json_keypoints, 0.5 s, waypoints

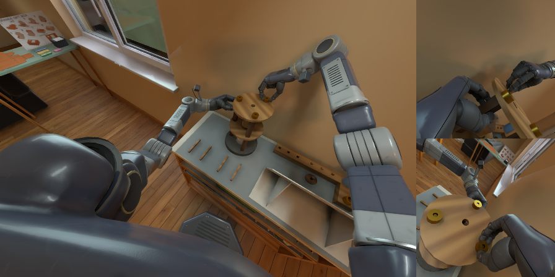R 662 -15 326, 0 0 -100, 20 98 0, 17, tips 15 30 124, 24 62 126, 7 63 125, -10 43 56, -22 41 51. L 625 102 262, -21 -98 0, -98 21 0, 14, tips 15 -31 124, 23 -61 125, 6 -61 125, -10 -43 56, -22 -42 51. Base. Head 23 55. Camera 102 29 725, 53 23 -82, 39 -92 0
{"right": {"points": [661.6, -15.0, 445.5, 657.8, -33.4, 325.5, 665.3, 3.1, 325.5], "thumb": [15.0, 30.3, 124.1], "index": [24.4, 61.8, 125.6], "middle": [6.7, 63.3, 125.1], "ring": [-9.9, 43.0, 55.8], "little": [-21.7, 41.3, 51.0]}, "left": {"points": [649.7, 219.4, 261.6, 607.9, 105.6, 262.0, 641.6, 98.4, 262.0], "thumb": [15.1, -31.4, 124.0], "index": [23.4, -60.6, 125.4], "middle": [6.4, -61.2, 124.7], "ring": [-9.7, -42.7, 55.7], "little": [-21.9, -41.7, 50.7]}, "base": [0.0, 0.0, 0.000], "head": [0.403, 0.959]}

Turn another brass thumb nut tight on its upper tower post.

{"right": {"points": [661.2, -15.5, 439.0, 658.8, -27.1, 319.0, 663.5, -4.3, 319.0], "thumb": [18.2, 60.5, 112.0], "index": [21.6, 45.9, 119.7], "middle": [5.9, 49.3, 118.9], "ring": [-10.4, 41.7, 56.3], "little": [-21.3, 41.3, 51.0]}, "left": {"points": [649.3, 219.1, 261.5, 614.5, 103.8, 261.9, 634.0, 99.7, 261.8], "thumb": [18.0, -54.7, 115.8], "index": [21.4, -47.6, 120.5], "middle": [5.5, -53.2, 120.9], "ring": [-10.7, -42.3, 55.9], "little": [-21.6, -41.7, 50.7]}, "base": [-0.1, -0.1, 0.000]}
